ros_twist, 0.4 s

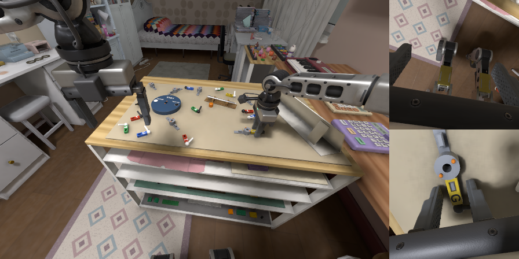R 517 -288 27, 0 -1 -100, 98 -17 0, 33. L 378 142 229, 0 0 -100, 0 -100 0, 110. Base. Head -4 44. Camera 122 -6 438, 71 -5 -70, -8 -100 0

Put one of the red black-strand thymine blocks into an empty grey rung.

right_twist: {linear: {x: 0.000, y: 0.000, z: 0.098}, angular: {x: 0.00, y: 0.00, z: 0.00}}
right_gripper: {position: 0.033}
left_twist: {linear: {x: 0.000, y: 0.000, z: 0.000}, angular: {x: 0.00, y: 0.00, z: 0.00}}
left_gripper: {position: 0.110}
cmd_vel: {linear: {x: 0.000, y: 0.000}, angular: {z: 0.000}}
head: {pan: 0.00, tilt: 0.00}
